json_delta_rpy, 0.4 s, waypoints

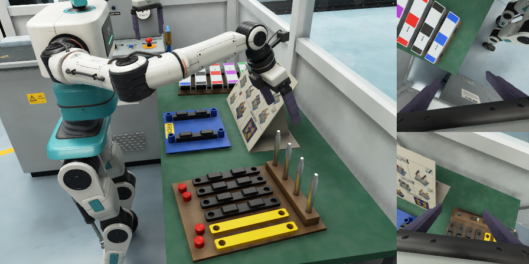R 651 -336 1069, 43 14 -89, 30 -95 0, 115. L 260 501 1072, 0 0 -100, -81 -59 0, 128. Base. Camera 336 -1135 1539, 7 84 -55, 99 -11 -4

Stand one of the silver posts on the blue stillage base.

{"right": {"position": {"x": 5.2, "y": 2.6, "z": -24.6}, "rotation": {"roll": -0.2, "pitch": -0.3, "yaw": -13.2}, "grip": 0.36}, "left": {"position": {"x": -0.1, "y": 0.0, "z": 0.0}}}
